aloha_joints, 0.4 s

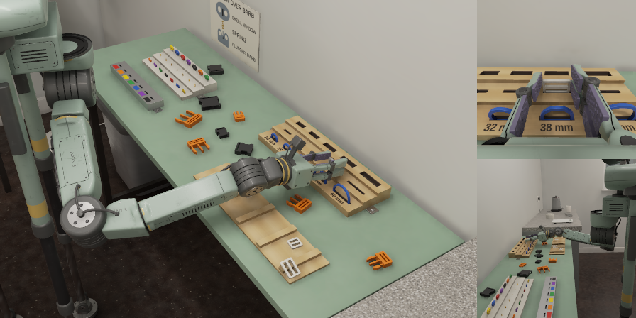R joints 96 64 -84 104 -85 27 -30, 812 -266 56, 94 28 -21, 29 -96 0, 44. Torso joints 587. Base. Camera 306 -1285 901, 21 77 -60, 97 -26 0
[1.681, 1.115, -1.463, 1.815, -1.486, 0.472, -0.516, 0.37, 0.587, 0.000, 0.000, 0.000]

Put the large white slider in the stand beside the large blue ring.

[1.683, 1.107, -1.466, 1.811, -1.483, 0.473, -0.529, 0.30, 0.587, 0.000, 0.000, 0.000]
